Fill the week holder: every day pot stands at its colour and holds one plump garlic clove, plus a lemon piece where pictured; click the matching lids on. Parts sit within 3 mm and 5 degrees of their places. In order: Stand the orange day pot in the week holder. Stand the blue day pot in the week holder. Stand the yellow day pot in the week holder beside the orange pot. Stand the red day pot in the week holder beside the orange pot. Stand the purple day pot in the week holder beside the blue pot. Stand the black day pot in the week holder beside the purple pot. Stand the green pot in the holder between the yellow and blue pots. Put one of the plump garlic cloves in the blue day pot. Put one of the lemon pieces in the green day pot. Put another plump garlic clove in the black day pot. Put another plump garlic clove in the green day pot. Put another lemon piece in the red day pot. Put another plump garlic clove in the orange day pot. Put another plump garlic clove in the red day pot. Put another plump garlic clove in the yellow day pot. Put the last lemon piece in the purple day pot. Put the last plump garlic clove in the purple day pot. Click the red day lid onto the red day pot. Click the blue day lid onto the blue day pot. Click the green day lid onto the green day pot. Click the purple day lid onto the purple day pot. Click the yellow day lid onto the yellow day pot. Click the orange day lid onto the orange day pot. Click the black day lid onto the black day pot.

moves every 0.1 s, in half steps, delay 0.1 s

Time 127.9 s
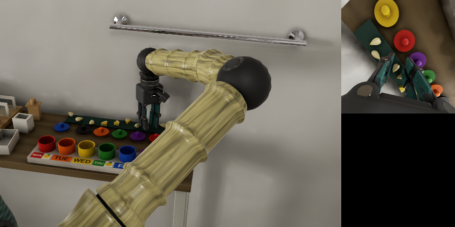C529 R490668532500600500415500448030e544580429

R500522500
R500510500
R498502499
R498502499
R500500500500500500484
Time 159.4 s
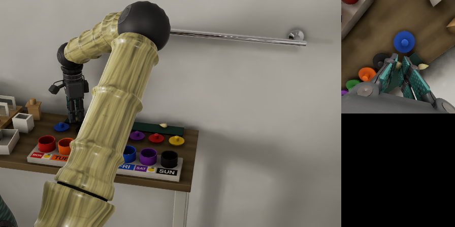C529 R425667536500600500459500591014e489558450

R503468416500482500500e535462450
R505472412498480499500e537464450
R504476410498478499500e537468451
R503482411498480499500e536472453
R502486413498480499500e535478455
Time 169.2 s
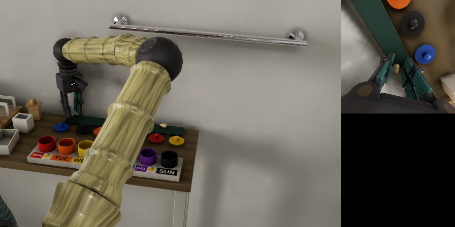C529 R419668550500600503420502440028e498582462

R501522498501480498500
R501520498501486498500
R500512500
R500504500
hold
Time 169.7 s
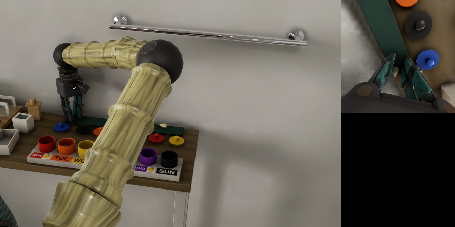C529 R420672550501600504427503432025e499583463

R500500500500500500488
hold
hold
hold
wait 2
R506490485
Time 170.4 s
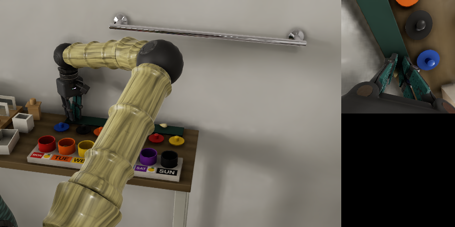C529 R420673550501600504427503432015e499583463

R513480466e528486481
R522472448
R530472439497500501500
R533470427e557470455
R537470416e563470449
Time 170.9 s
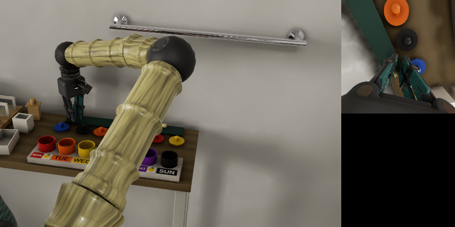C529 R425667538500600503427502432015e510577454

R540472410497500501500e564470443
R540474406e563472440
R540480406e563478440
R543482405496500500500e562482437
R541486409e558488440
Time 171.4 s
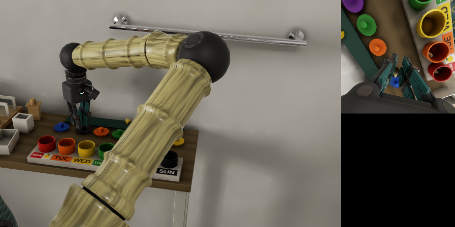C529 R436660513500600503427502432015e528570437

R538490414e555492443
R534496421496500498500e547494448
R532502431e541500456
R524512445496500500500
R518516462
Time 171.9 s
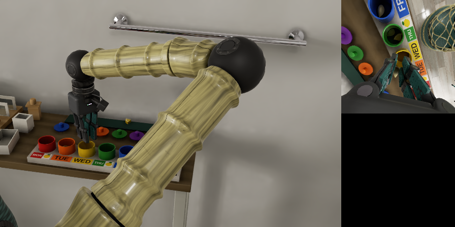C529 R445659491500600501427501432015e541569423

R508514480
R501510494
hold
hold
hold
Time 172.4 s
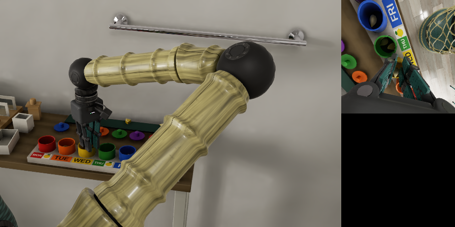C529 R447662487500600500427500432015e542569422

hold
R500500500500500500512
hold
hold
hold
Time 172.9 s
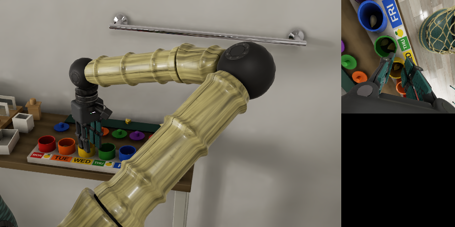C529 R447662487500600500427500432028e542569422

hold
hold
R508490515500502500500
R516484535500504500500
R524486553502508501500e498506508
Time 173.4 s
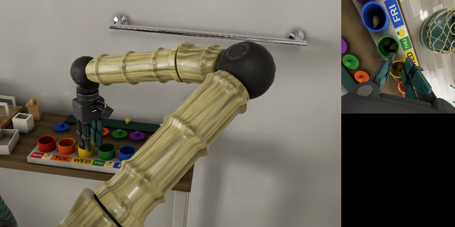C529 R448660490500600500426500433028e542569422

R531496566503510499503e497512514
R536502578503510499500e494516520
R541506587503512499500e490516524
R542510592503514499500e487518529
R543514595503514499500e485520533
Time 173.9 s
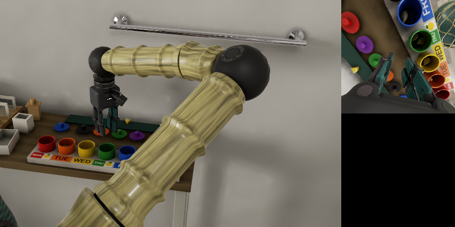C529 R458660510500600501420501440031e541572426

R542516592503512499500e485520533
R542516589503512499500e484522535
R538516583504512500500e483522532
R535518572504510500500e483518527
R527516557503508499500e485516524
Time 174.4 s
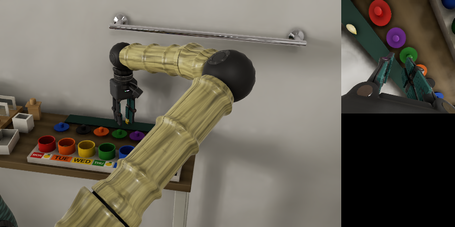C529 R471666536500600502413501451031e536580438

R517512541503506499500e490514520
R509512523
R501510507
hold
hold
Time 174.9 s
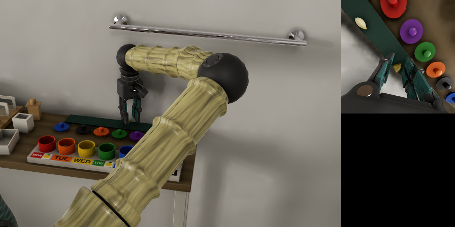C529 R473668542500600503412502453031e534582441

hold
hold
R500512500
R498522499
R498522499
R500512500
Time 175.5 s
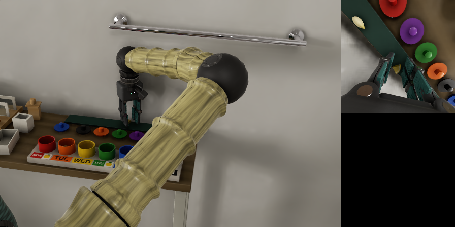C529 R473671542500600503412502453031e534583441

hold
R498502499
R498500499500500500488
hold
R500500500
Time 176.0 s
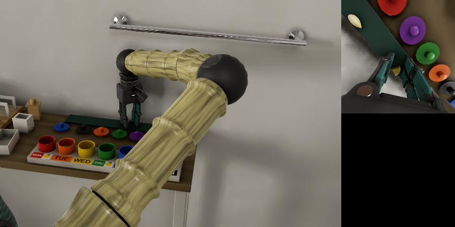C529 R473673542500600503412502453030e534583441

hold
hold
hold
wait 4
R506490485
R511478465500498500500e524490472
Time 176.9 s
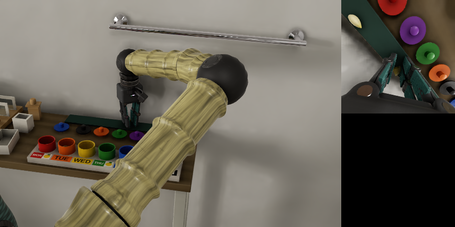C529 R474672541500600503412502453020e535583440

R518466448500496500500e536486458
R522462437498494499500e541484447
R525466425498494499500e546484438
R530472416497492501500e551488432
R533474411497492501500e554492427
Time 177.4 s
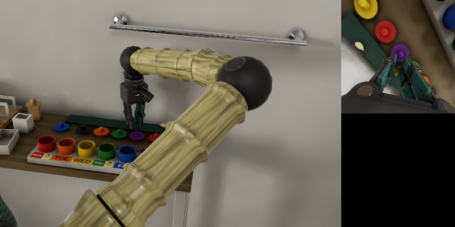C529 R479664525501600503414502449020e544579429

R534478405497492501500e554498422
R532482404496492500500e553504419
R532484404496492498500e552510421
R532490408496492498500
R532494413496492500500
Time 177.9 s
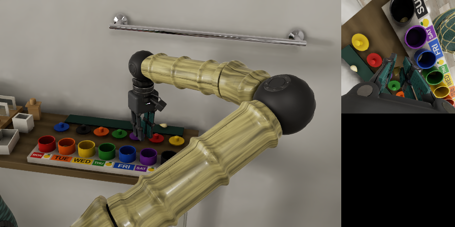C529 R488659499500600502418501443020e559579407

R528498420497492501500
R523504431497494501500e536528440
R519512447498496499500e530530455
R513516462498496499500
R507514479
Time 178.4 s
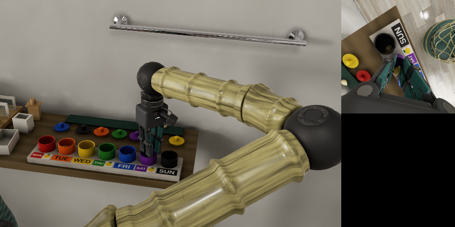C529 R495661480500600501422500438020e571587387

R501508494
hold
hold
hold
R500500500
R500500500500500500508
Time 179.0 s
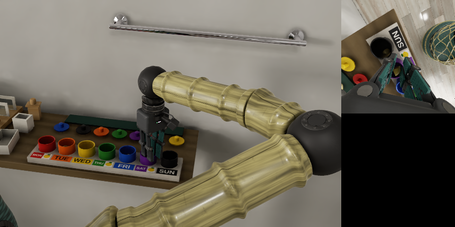C529 R495662479500600500422500437020e571587387

hold
hold
hold
hold
hold
R501490519500492500500
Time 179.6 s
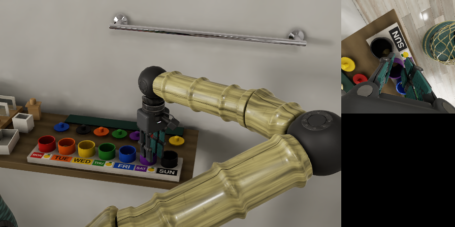C529 R495662479500600500422500437028e571587387

R505482539500482500500
R507484560501474498500
R509492574504468497503e480494546
R511502587503466499500e478500556
R515508596503466499500e475502561
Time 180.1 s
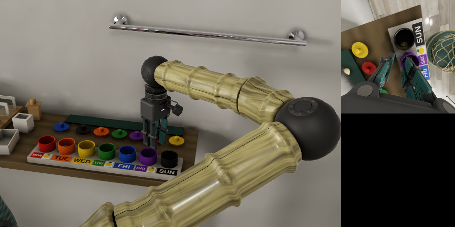C529 R497659493500600501437501422028e568585394

R514512602505466498500e473504565
R513514606505464498500e469506567
R514516604505464498500e467510568
R515518598504466497500e469514563
R514518591506466497500e471516559
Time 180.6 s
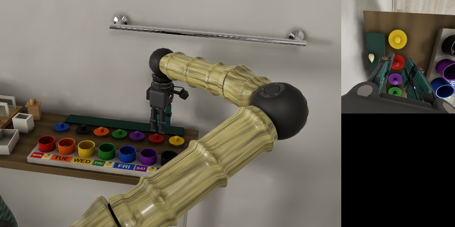C529 R502663521500600503466503406031e559586413

R511518582506468497500e472516553
R509518565504472497500e478518543
R507516547504478497500
R505512525504488497500
R501508507503496499500
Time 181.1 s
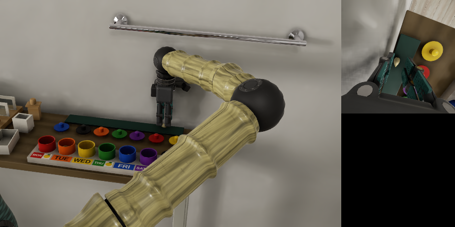C529 R504668539501600506491506401031e552591426

hold
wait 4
R498498499
hold
hold
hold
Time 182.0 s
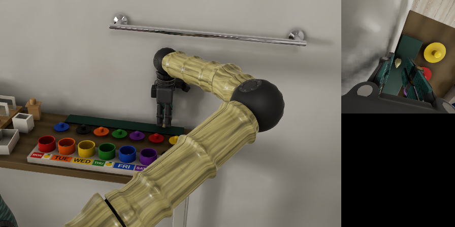C529 R504668539501600507492507401031e552591427

R499512502
R501522503500498500500
R502520501
R501512498
hold
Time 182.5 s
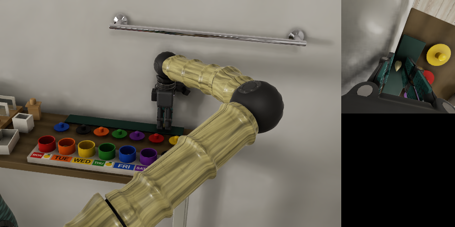C529 R505672539501600507493507400031e552592427

hold
R499500502500500500481
hold
hold
hold
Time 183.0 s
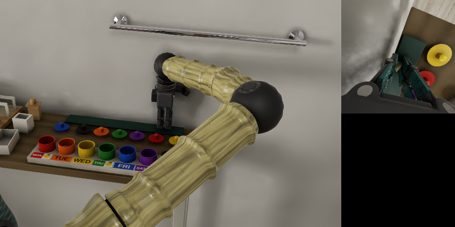C529 R505673540501600507493507400014e552592428

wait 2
R496486482
R492474464e516492474
R489466447498500499500e521488464
R487466434496500500500e525488457
R484466422
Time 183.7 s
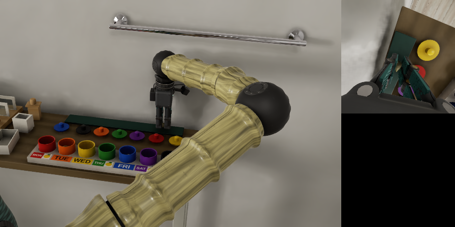C529 R503667531501600506493506400014e557590420

R483468415496500500500
R482472409
R480476408495500502500e530496443
R481482407e531506444
R483486412495500502500e527504449
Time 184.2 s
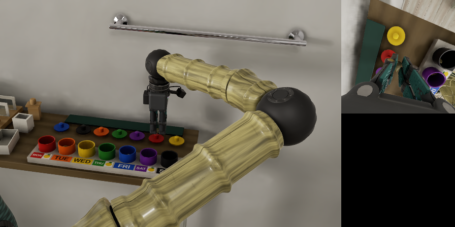C529 R498660509501600504493504400014e563587407

R482492418e521504455
R483500428496500500500e518506462
R489510443496500500500
R493516458495500502500
R494516477
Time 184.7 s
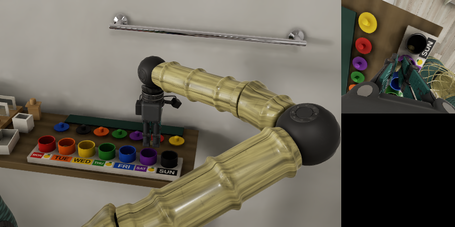C529 R494659489501600502493502400014e569589395

R497510494
hold
hold
hold
R500500500500500500514
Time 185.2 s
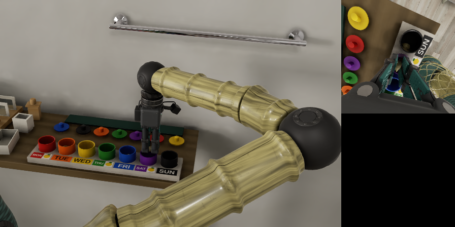C529 R494662486500600500493500400014e570590394

hold
hold
R498498499
hold
hold
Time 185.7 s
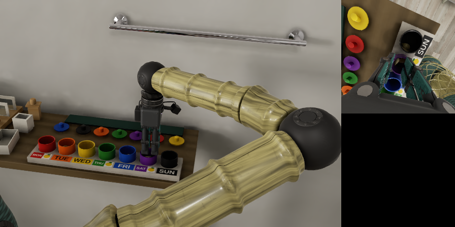C529 R494662486500600500493500400028e570590394

hold
R500492518
R503486538500500500503
R504490556501500498503e482490535
R508498567e479494545
R508506576500500500500e475496552
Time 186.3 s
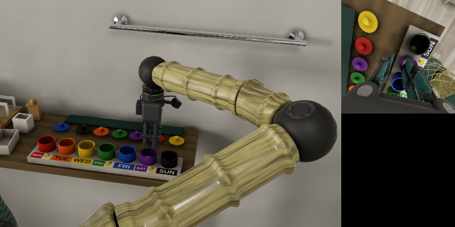C529 R495660493500600500493500400031e567588399

R508514581e473500556
R507520578
R507522573
R505522559
R505520543
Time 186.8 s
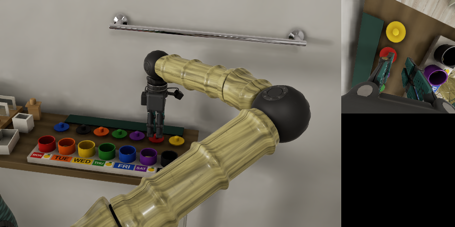C529 R497664514500600499493499400031e560587413

R501514523
R499510506
R498506499
hold
hold
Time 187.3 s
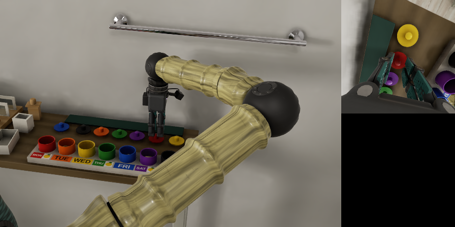C529 R498667520500600500493500400031e557588418

hold
R500514500e504510502
R500528500e504516505
R500526500e504516505
R497512501e501506503
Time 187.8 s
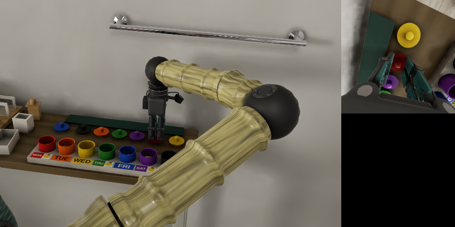C529 R498671520500600500493500400031e558590419

R498504499
hold
hold
R500498500500500500469
hold
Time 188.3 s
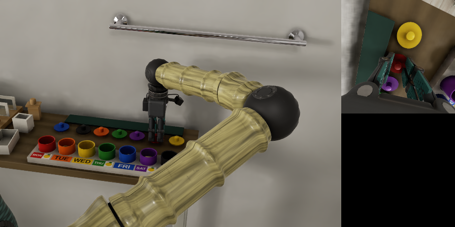C529 R498672520500600500493500400028e558591419

hold
hold
hold
hold
R486482497
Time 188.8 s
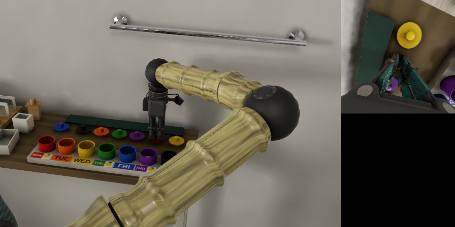C529 R498672520500600500493500400010e558591419

R471462491
R455454488
R445458485e486478506
R435468482e483480511
R427474480e477476515
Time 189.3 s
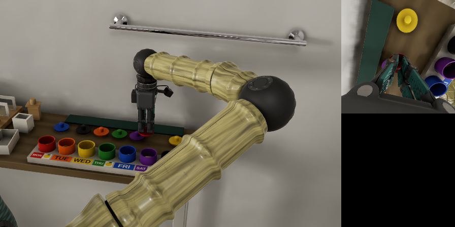C529 R487663517500600500493500400010e555586419

R420478476e472476519
R414484475e470478523
R409488475e466476525
R406492473e460474529
R402494472e457476530
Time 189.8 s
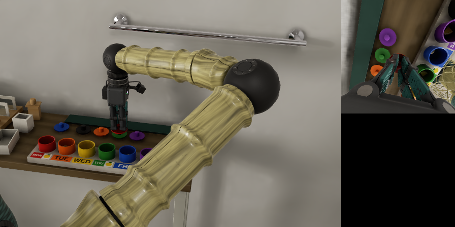C529 R462658510500600500493500400010e545577427

R402494472e454476532
R404494473e452476531
R406496473e449478532
R407498474e449480532
R412498474e448480531
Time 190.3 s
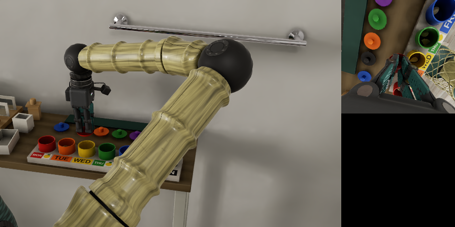C529 R435657503501600500493500400010e531571436

R418498475e449482528
R423498478e452486527
R433498481
R441500483
R453502487
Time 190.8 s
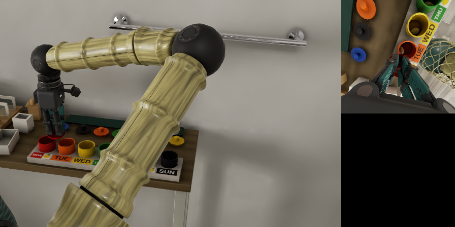C529 R417657497500600500493500400010e520567441

R466502491
R484502496
R496502498
R500504500
R500506500
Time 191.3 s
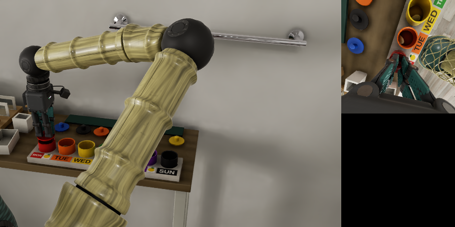C529 R411658496500600500493500400010e514565444

Re503508504
hold
hold
hold
R498504499
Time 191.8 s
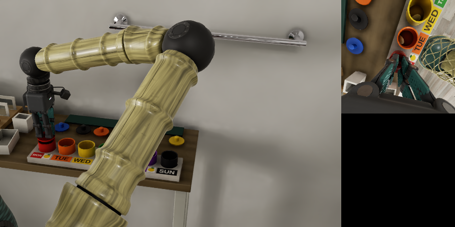C529 R411658496500600500493500400010e514566444

R500508500
R500512500
R500516500
R498524499
R500530500
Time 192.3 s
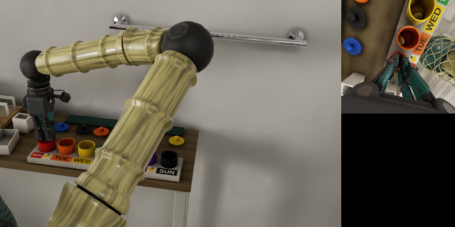C529 R411661496500600500493500400010e514567445

R500536500
R500538500
hold
R500532500e501518512
R500516500e503514506
R500500500497500501520
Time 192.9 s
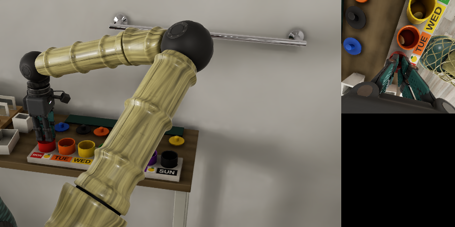C529 R411661496500600501493501400010e514567445

R500498500
hold
R500498500
R500498500
hold
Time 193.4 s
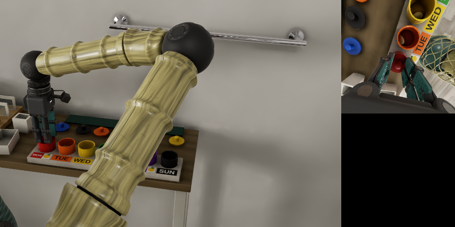C529 R411661496500600500493500400030e514567445

hold
R498486499
R499472502
R500470518
R500480538
R503492560e487514520
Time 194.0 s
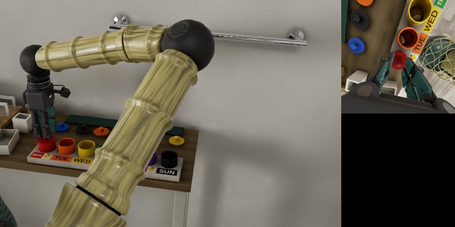C529 R411656497500600500493500400030e514565444

R502504573e483524529
R502518582e477530535
R502528587e472534537
R501532584e472534537
R502534578e473534535
